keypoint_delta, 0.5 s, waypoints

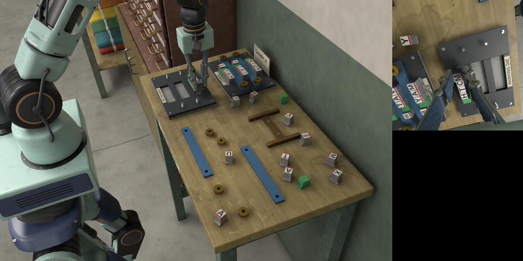R -54 695 982, -1 100 0, -95 -1 -32, 20. Base. Camera 1622, -6 68 73, 100 9 0

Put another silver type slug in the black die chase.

R500506500496500498505500501 B499500500
